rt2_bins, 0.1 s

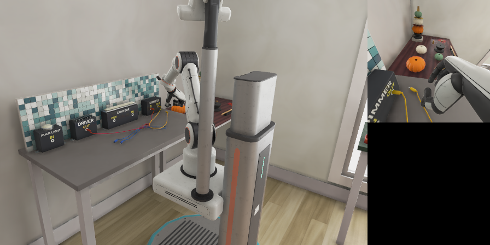R 638 -511 63, 43 -10 -90, -23 -97 0, 7, tips 25 47 153, 25 88 155, 9 62 103, -14 57 92, -30 56 83. Base. Camera -514 909 615, 55 -76 -35, -80 -60 2

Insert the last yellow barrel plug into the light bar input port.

0 126 127 127 128 128 126 250 128 131 127 128 124 127 128 128 125 128 127 126 128 128 126 128 128 128
